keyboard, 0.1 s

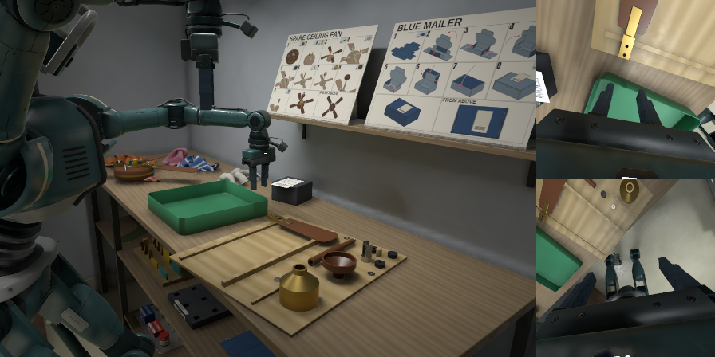R -118 54 764, 0 100 0, 10 0 -99, 110. L -27 350 1201, 0 100 0, -67 0 -75, 40. Base. Camera 477, 0 26 96, 100 -1 0

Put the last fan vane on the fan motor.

L> d15 f8 s10 e1
